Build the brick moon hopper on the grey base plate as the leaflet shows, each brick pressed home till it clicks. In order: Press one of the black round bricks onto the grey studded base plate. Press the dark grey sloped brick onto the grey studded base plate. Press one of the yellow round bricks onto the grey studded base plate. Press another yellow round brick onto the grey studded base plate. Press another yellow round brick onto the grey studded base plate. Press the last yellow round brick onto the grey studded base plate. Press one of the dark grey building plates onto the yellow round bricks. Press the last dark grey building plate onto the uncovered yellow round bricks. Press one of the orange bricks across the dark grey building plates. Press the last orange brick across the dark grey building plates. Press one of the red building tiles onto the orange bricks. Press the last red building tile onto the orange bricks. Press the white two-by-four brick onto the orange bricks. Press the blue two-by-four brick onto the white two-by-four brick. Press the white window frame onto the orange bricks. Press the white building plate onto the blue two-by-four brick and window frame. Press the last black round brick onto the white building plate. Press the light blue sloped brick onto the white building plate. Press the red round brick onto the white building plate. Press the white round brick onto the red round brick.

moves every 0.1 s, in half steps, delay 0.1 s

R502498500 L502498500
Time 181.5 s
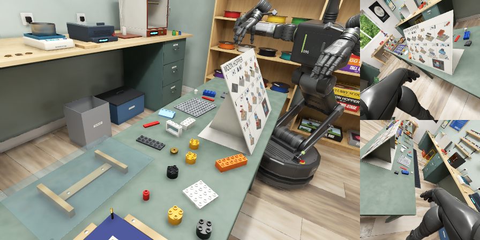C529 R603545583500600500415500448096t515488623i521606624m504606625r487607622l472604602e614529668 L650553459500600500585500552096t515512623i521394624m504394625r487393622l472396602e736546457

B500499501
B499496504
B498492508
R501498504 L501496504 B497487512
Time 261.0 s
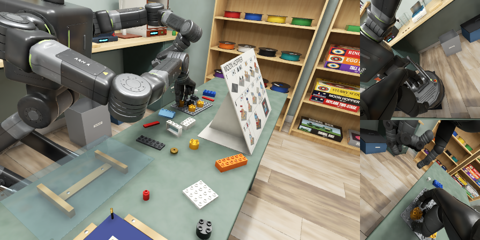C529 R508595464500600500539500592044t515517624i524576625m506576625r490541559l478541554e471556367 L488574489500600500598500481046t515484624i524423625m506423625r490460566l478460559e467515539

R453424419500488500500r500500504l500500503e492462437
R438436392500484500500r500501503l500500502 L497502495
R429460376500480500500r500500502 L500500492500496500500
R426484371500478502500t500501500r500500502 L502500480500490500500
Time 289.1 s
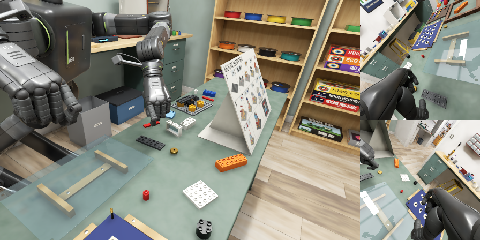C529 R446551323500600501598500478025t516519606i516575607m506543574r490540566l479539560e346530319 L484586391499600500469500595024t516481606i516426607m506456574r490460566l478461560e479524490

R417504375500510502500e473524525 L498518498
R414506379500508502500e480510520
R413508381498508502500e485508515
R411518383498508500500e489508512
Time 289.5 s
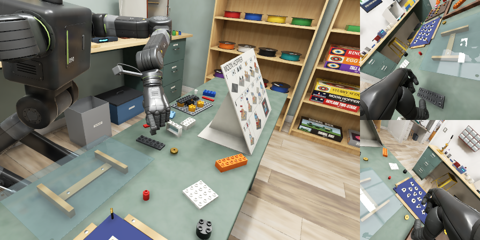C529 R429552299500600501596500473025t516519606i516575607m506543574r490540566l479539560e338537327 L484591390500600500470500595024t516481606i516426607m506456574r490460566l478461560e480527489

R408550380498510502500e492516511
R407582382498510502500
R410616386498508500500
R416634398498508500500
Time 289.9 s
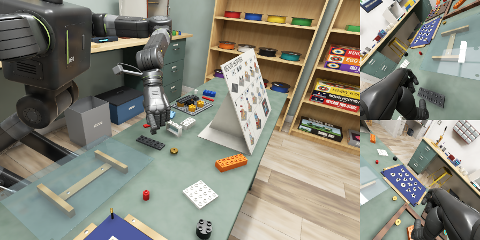C529 R411560275500600500594500467025t516519606i516575607m506543574r490540566l479539560e335541330 L484591391500600500469500595024t516481606i516426607m506456574r490460566l478461560e479527489

R434632420
R458614447498504502500
R479578473 L498502500
R492542488
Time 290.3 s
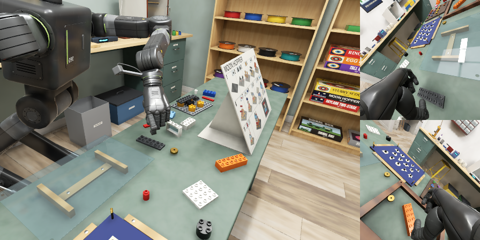C529 R398585259501600500593500463025t516519606i516575607m506543574r490540566l479539560e337550331 L484591390500600500469500595024t516481606i516426607m506456574r490460566l478461560e479527489

hold
R498508498
hold
hold
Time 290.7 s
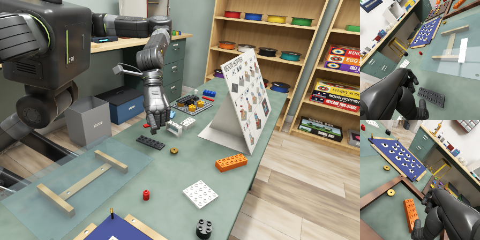C529 R397590258500600500593500463025t516519606i516575607m506543574r490540566l479539560e337551331 L484591391500600500469500595024t516481606i516426607m506456574r490460566l478461560e479527490

hold
hold
hold
R498504498
R498506498
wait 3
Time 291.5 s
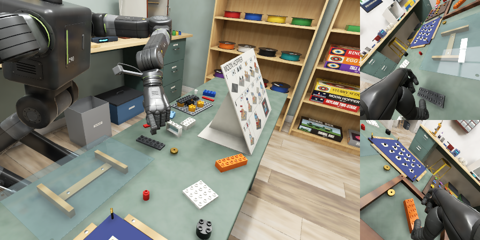C529 R397590258500600499593500463025t516519606i516575607m506543574r490540566l479539560e337552331 L484591391500600500469500595024t516481606i516426607m506456574r490460566l478461560e479527489

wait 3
L498512500
L500522500
L500536500
L500544500
L498546502e501524504
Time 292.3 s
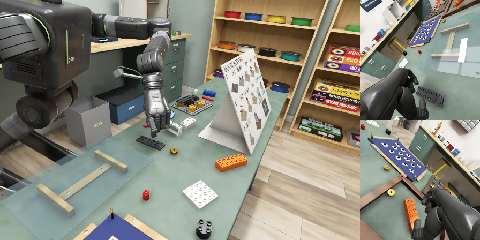C529 R397590258500600499593500463025t516519606i516575607m506543574r490540566l479539560e337552331 L484595391500600500470500595024t516481606i516426607m506456574r490460566l478461560e480529489

Re498488498 L498540500t500498500i500502500e499520504
L498530500t501496500i501505500e499516504
L498520500e499512506
L498512500i500504501
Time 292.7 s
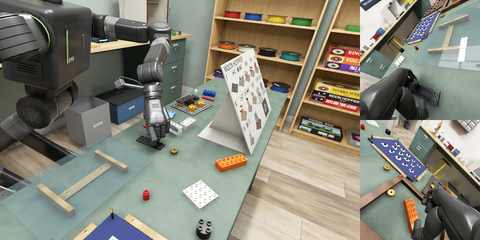C529 R397590258500600499593500463025t516519606i516575607m506543574r490540566l479539560e337551331 L484602391500600500470500595022t517479606i517428607m506456574r490460566l478461560e479533489

L498506498t500497500i500504501
Li500505500
Lt500497500i500501500
Lt500500499i500502499
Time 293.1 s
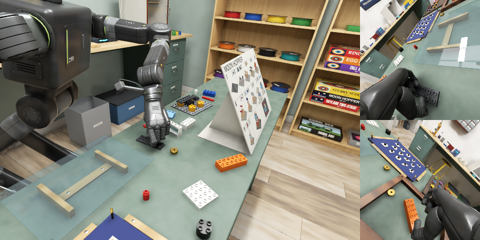C529 R397590258500600499593500463025t516519606i516575607m506543574r490540566l479539560e337551331 L484604391500600500469500595016t517476607i517433608m506456574r490460566l478461560e479534489

Lt500498499i501504498m500500498r500500498l501500498
Lm500500497r500500497
Lt500496499i501504499m500500497l501500497
Lm500500497r500500497
L498500498m500500497r500500497l500500498
L498496498m500500497r500500497l500500498
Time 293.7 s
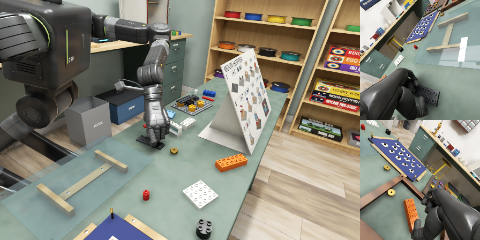C529 R397590258500600499593500463025t516519606i516575607m506543574r490540566l479539560e337551331 L484604391500600500469500595015t517475607i518433608m506456570r490460563l479461557e479534489

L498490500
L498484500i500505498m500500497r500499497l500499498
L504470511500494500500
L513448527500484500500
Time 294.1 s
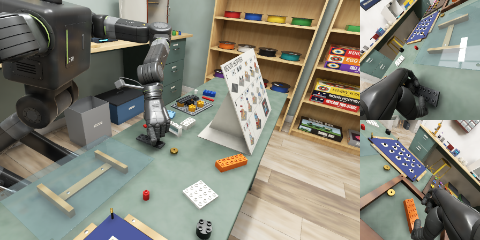C529 R397590258500600499593500463025t516519606i516575607m506543574r490540566l479539560e337551331 L485602391500600500469500595015t517475607i517433608m506456567r490460560l479460555e479533489

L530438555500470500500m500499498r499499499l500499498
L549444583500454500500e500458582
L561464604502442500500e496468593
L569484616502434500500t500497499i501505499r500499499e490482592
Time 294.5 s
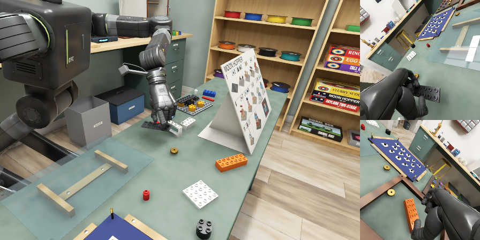C529 R397590258500600499593500463025t516519606i516575607m506543574r490540566l479539560e337551331 L491591401500600499452500588014t517474607i517434608m506456564r490458558l478459552e480526499

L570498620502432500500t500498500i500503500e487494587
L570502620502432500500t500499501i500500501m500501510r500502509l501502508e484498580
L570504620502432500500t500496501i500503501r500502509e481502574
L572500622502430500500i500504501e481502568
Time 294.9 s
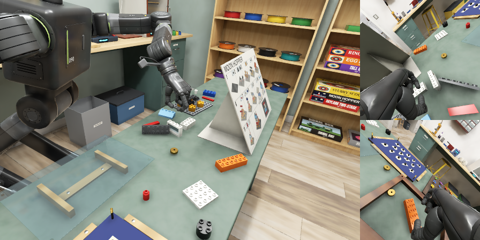C529 R397590258500600499593500463025t516519606i516575607m506543574r490540566l479539560e337551331 L505589425500600500418500557008t517471606i518439607m506456566r490459559l479460553e478524516

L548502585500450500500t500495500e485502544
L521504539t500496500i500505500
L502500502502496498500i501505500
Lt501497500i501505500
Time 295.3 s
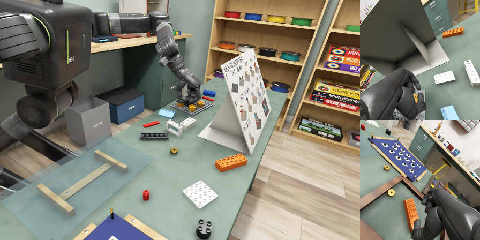C529 R397590258500600499593500463025t516519606i516575607m506543574r490540566l479539560e337551331 L515588443500600499403500525001t517466607i518443608m506457574r490460566l479461560e475523525

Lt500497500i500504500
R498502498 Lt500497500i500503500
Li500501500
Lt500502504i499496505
